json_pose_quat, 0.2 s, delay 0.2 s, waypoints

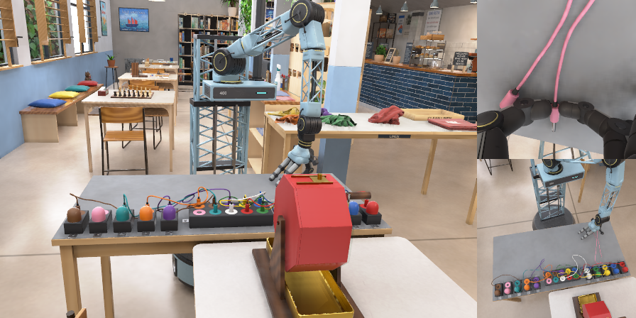R 522 210 3, -16 -6 -99, 19 -98 3, 8, tips 0 -19 156, 30 123 159, 0 13 159, -30 117 163. Base. Camera 1984 -549 614, -91 29 -31, 30 95 4
{"arm": {"position": [0.522, 0.210, 0.003], "rotation": [0.021, 0.992, 0.095, -0.084], "gripper": 0.008, "thumb": [0.000, -0.019, 0.156], "index": [0.030, 0.123, 0.159], "middle": [0.000, 0.013, 0.159], "ring": [-0.030, 0.117, 0.163]}, "base": [0.000, 0.000, 0.000]}

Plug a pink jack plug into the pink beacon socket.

{"arm": {"position": [0.522, 0.210, 0.008], "rotation": [0.018, 0.992, 0.095, -0.086], "gripper": 0.000, "thumb": [0.000, -0.015, 0.155], "index": [0.030, 0.115, 0.165], "middle": [0.000, 0.007, 0.157], "ring": [-0.030, 0.109, 0.169]}}
